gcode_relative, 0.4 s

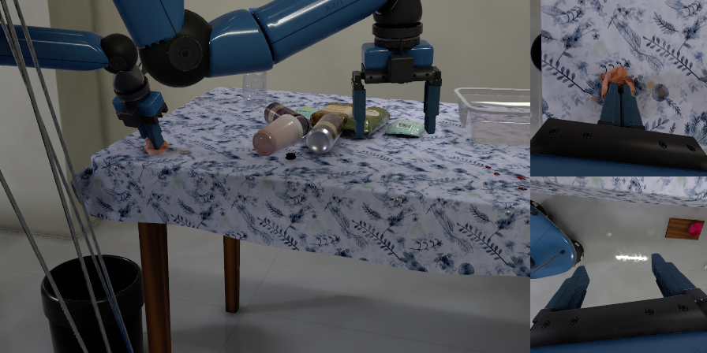R 531 -286 906, 10 3 -99, 86 -50 7, 94. L 325 233 769, 37 27 -89, 59 -81 0, 6. Camera -62 -963 1145, 45 82 -34, 88 -48 1

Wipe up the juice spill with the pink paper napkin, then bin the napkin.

T2 G91 G1 X-12.2 Y17.2 Z0.3 A0.0 B0.0 C0.0 S2.3
